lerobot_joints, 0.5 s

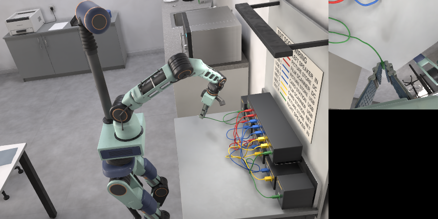R joints 10 53 44 96 -18 56 -112, 432 239 108, -32 20 -93, -53 -85 0, 12. Torso joints 397. Base. Camera 313 -1231 1160, -6 83 -55, 99 -2 -13
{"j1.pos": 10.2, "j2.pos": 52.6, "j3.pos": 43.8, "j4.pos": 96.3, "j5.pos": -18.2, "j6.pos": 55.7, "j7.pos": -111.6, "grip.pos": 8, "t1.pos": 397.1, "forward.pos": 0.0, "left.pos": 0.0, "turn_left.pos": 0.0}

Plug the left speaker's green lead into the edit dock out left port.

{"j1.pos": 14.8, "j2.pos": 44.9, "j3.pos": 40.0, "j4.pos": 101.9, "j5.pos": -6.7, "j6.pos": 42.6, "j7.pos": -88.8, "grip.pos": 4, "t1.pos": 397.1, "forward.pos": 0.0, "left.pos": 0.0, "turn_left.pos": 0.0}
